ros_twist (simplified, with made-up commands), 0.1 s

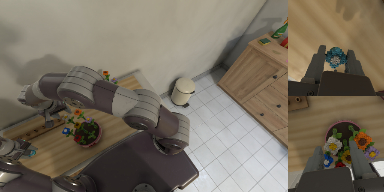R 445 183 272, 16 -1 -99, -1 -100 0, 47. L 431 469 74, 0 1 -100, 61 -79 0, 37. Base. Camera 3 -30 881, 45 -27 -85, -51 -86 0

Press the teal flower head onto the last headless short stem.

right_twist: {linear: {x: 0.003, y: -0.200, z: 0.098}, angular: {x: -0.04, y: 0.12, z: 0.00}}
right_gripper: {position: 0.070}
left_twist: {linear: {x: -0.089, y: -0.176, z: 0.147}, angular: {x: -0.05, y: 0.02, z: -0.39}}
left_gripper: {position: 0.028}
cmd_vel: {linear: {x: 0.000, y: 0.000}, angular: {z: 0.00}}
